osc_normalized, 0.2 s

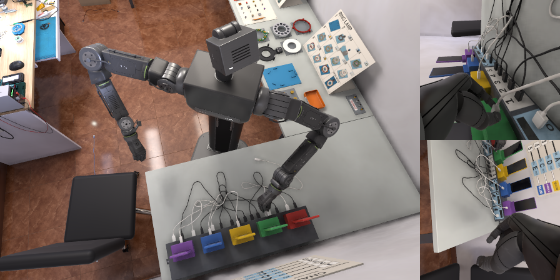R 337 -340 966, 39 -18 -90, 42 91 0, 15, tips 13 20 105, 13 59 105, 6 37 62, -8 34 55, -18 33 50. L 388 328 892, 60 36 -71, -52 85 0, 3, tips 13 -27 104, 14 -48 106, 5 -37 55, -8 -35 50, -18 -34 45. Base. Camera 585 119 2103, -36 -12 -93, -30 95 -1

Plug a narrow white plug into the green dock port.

[0.000, 0.000, 0.000, 0.000, 0.000, 0.000, 0.62, 0.000, 0.000, 0.000, 0.000, 0.000, 0.000, 0.000, 0.000, 0.000, 0.000, 0.000, 0.000, 0.000, 0.000, 0.000, 0.022, 0.001, -0.009, -0.015, 0.013, 0.041, 1.00, 0.000, 0.000, 0.000, 0.000, 0.000, 0.000, 0.000, 0.000, 0.000, 0.000, 0.000, 0.000, 0.000, 0.000, 0.000, 0.000, 0.000, 0.000]
